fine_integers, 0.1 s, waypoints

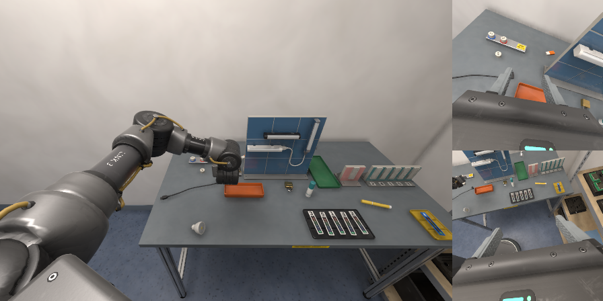R 297 -397 578, 65 19 -73, 39 -91 11, 110. L 679 316 193, 72 40 -56, 52 -85 7, 61. Base. Head 26 37. Camera 128 38 743, 72 36 -60, 45 -90 0
29666,-39739,57836,-28099,-6409,-11334,11000,67901,31608,19342,-25027,-7529,-13549,6103,0,0,0,4622,6421

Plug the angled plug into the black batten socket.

29746,-39672,57832,-28098,-6415,-11330,11000,71061,35798,12898,-23858,-9475,-11974,5404,-4,0,3,4515,6429
